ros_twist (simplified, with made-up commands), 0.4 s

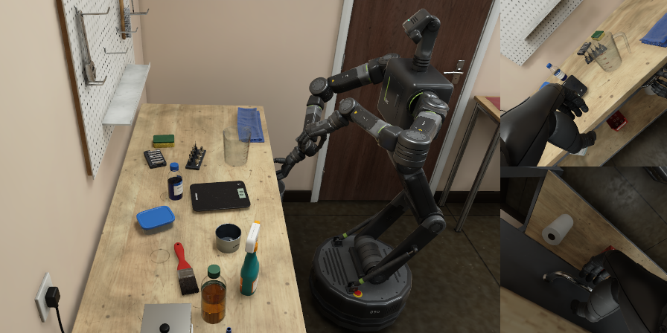R 545 -98 56, 99 -1 -15, -15 0 -99, 41, tips 15 19 124, 21 75 125, 4 75 125, -13 76 121, -27 78 109. L 424 176 346, 10 -2 -100, -98 20 -10, 35, tips 15 -22 124, 21 -72 125, 4 -72 125, -12 -72 121, -28 -74 109. Base. Camera 811 1628 1242, -9 -82 -56, -100 7 5

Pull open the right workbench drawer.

right_twist: {linear: {x: 0.011, y: -0.002, z: 0.001}, angular: {x: 0.00, y: 0.00, z: 0.00}}
right_gripper: {position: 0.041}
right_thumb: {thumb_x: 0.000, thumb_y: 0.000, thumb_z: 0.000}
right_index: {index_x: 0.000, index_y: 0.000, index_z: 0.000}
right_middle: {middle_x: 0.000, middle_y: 0.000, middle_z: 0.000}
right_ring: {ring_x: 0.000, ring_y: 0.000, ring_z: 0.000}
right_little: {little_x: 0.000, little_y: 0.000, little_z: 0.000}
left_twist: {linear: {x: 0.000, y: 0.000, z: 0.000}, angular: {x: 0.00, y: 0.00, z: 0.00}}
left_gripper: {position: 0.035}
left_thumb: {thumb_x: 0.000, thumb_y: 0.000, thumb_z: 0.000}
left_index: {index_x: 0.000, index_y: 0.000, index_z: 0.000}
left_middle: {middle_x: 0.000, middle_y: 0.000, middle_z: 0.000}
left_ring: {ring_x: 0.000, ring_y: 0.000, ring_z: 0.000}
left_little: {little_x: 0.000, little_y: 0.000, little_z: 0.000}
cmd_vel: {linear: {x: 0.000, y: 0.000}, angular: {z: 0.000}}
